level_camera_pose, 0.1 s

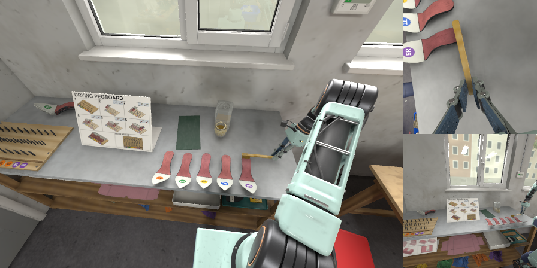R 386 715 478, -39 91 -15, 12 21 97, 13. Base. Head 6 49. Camera 759, 0 75 66, 100 0 0
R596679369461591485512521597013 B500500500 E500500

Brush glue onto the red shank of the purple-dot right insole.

R597679371462592490512515598009 E499500
